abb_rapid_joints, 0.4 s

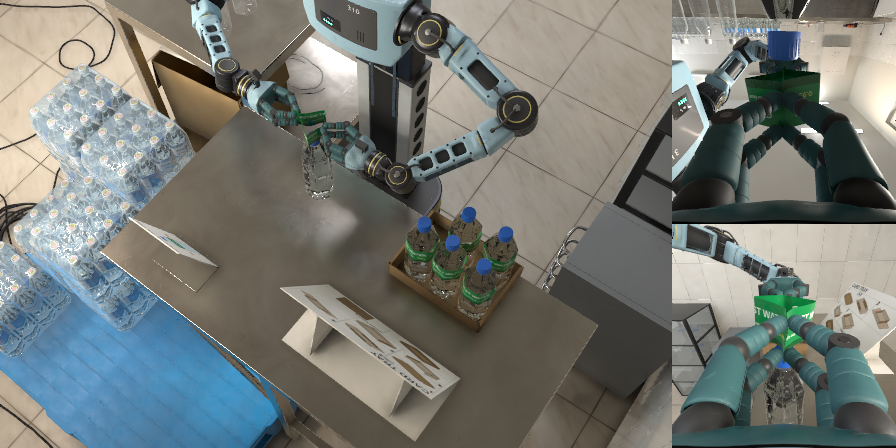R joints 32 53 -54 122 137 -33 9, 369 23 316, 0 100 -2, 100 0 0, 0, tips 18 -4 133, 19 11 134, -19 7 133, -19 -9 132. L joints 52 81 -77 117 -3 54 -23, 370 125 318, -1 -100 0, 100 -1 0, 0, tips 19 5 132, 19 -8 133, -19 -8 131, -19 5 131. Torso joints 832. Base. Camera 1164 836 1840, -35 -31 -88, -59 80 -5
T_ROB_R: MoveAbsJ [31.9,52.6,-53.8,122.0,137.4,-33.3,9.5], vmax, fine, tool0;
T_ROB_R: g_MoveTo 0.0;
T_ROB_R: Set_thumb [18.3,-4.2,132.9];
T_ROB_R: Set_index [18.6,11.0,133.5];
T_ROB_R: Set_middle [-18.6,6.6,132.7];
T_ROB_R: Set_ring [-18.6,-8.8,132.4];
T_ROB_L: MoveAbsJ [52.4,80.8,-76.8,117.3,-2.9,54.5,-22.8], vmax, fine, tool0;
T_ROB_L: g_MoveTo 0.0;
T_ROB_L: Set_thumb [18.7,4.5,132.2];
T_ROB_L: Set_index [18.6,-7.5,132.6];
T_ROB_L: Set_middle [-18.6,-8.0,131.1];
T_ROB_L: Set_ring [-18.6,4.8,131.2];
Set_torso [832.4];
Set_base [0.0,0.0,0.0];

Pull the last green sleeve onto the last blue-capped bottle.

T_ROB_R: MoveAbsJ [30.8,52.2,-53.2,121.5,138.3,-33.7,8.1], vmax, fine, tool0;
T_ROB_R: Set_thumb [18.6,2.3,130.2];
T_ROB_R: Set_index [18.6,1.4,130.0];
T_ROB_R: Set_middle [-18.6,-1.7,130.1];
T_ROB_R: Set_ring [-18.6,-2.1,130.0];
T_ROB_L: MoveAbsJ [52.3,80.7,-76.8,117.2,-2.7,54.6,-22.9], vmax, fine, tool0;
T_ROB_L: Set_thumb [18.7,0.2,130.5];
T_ROB_L: Set_index [18.6,-0.7,129.9];
T_ROB_L: Set_middle [-18.6,-4.1,129.4];
T_ROB_L: Set_ring [-18.6,-0.2,129.1];
